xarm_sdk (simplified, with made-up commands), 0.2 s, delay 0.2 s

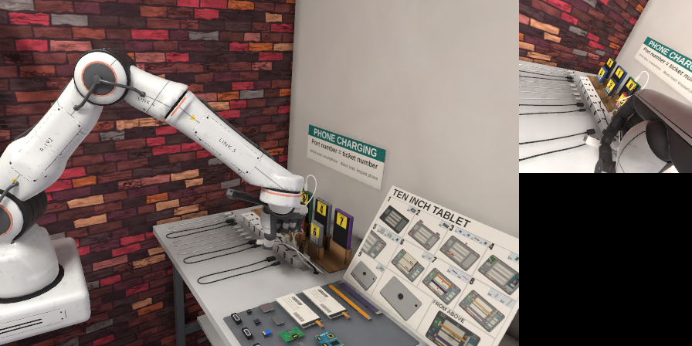R 649 -87 124, 0 21 -98, 67 72 16, 0, tips 24 57 155, 26 76 157, 9 64 89, -14 61 79, -31 60 72. Base. Camera 134 -944 662, 46 83 -32, 88 -48 3
arm.set_servo_cartesian([649.0, -87.4, 124.1, 171.0, -8.3, 138.2])
arm.set_gripper_position(0)
arm.move_thumb(24.0, 56.6, 155.1)
arm.move_index(26.3, 75.8, 156.8)
arm.move_middle(9.5, 63.9, 88.6)
arm.move_ring(-14.1, 60.7, 79.4)
arm.move_little(-31.2, 59.8, 72.1)
base.move(0.0, 0.0, 0.0)

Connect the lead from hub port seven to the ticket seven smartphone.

arm.set_servo_cartesian([699.8, -82.7, 208.3, 163.1, 15.5, 146.6])
arm.move_thumb(26.3, 69.6, 148.1)
arm.move_index(28.3, 64.8, 150.7)
arm.move_middle(9.5, 64.0, 88.6)
arm.move_ring(-14.3, 60.5, 79.6)
arm.move_little(-30.4, 59.3, 72.1)
